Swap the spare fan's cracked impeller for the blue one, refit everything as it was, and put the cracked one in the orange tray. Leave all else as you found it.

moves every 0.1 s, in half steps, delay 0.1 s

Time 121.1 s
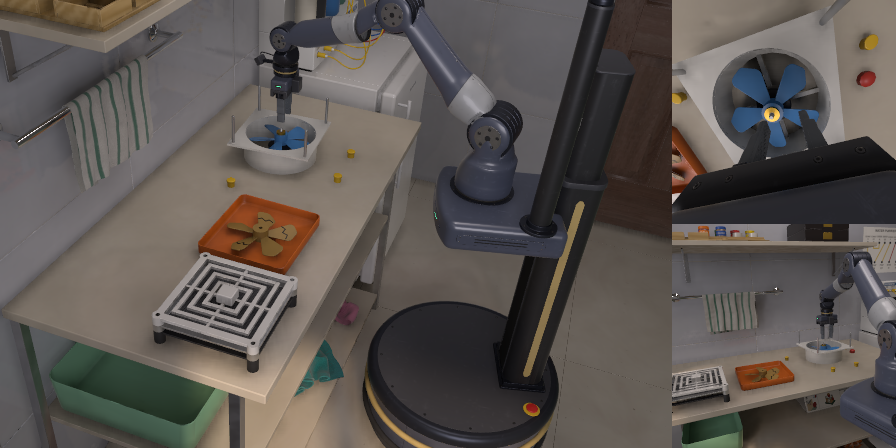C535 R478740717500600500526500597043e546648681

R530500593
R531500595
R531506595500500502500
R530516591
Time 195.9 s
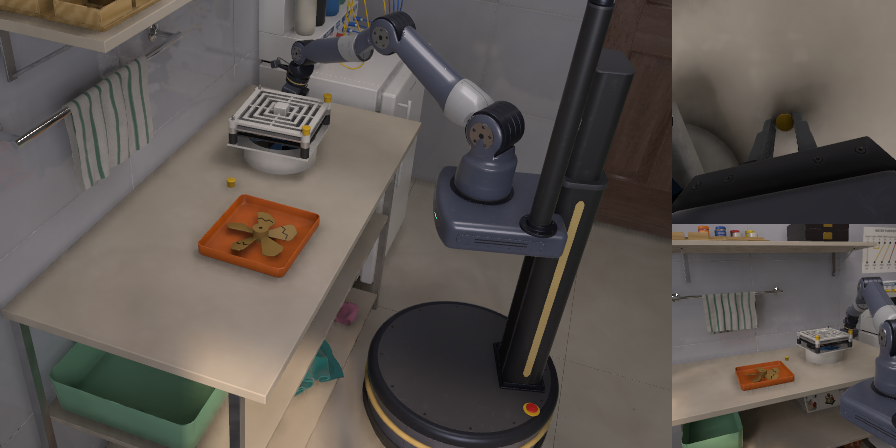C535 R475766760474596507526500597023e546673705

hold
hold
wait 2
R502468500
R502438500
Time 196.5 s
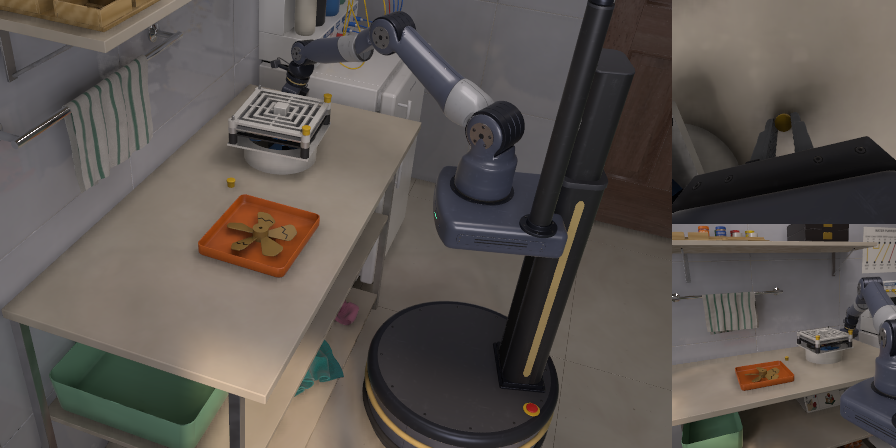C535 R475766760474596507526500597022e546673705

R502414498
R500408496
R494398492
R491398488
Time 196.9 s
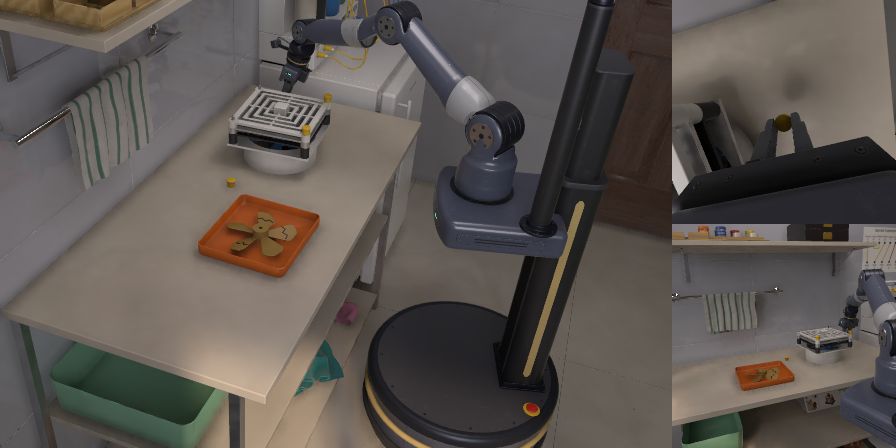C535 R474745760474596507526500597022e549663702

R487400483
R481406475
R472412463
R466424454
